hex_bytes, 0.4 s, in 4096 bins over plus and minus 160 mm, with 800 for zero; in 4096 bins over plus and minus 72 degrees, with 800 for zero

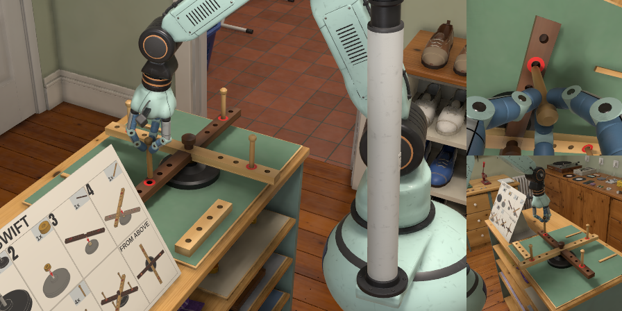R -166 840 1345, -15 99 4, -74 -14 66, 7, tips 0 -11 146, 10 5 146, -10 5 146. Base. Camera 1863, 1 54 84, 100 -2 0

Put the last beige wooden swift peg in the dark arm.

7FF7E88BB7E27FF7FEFFF800800800800800800800800800800800800
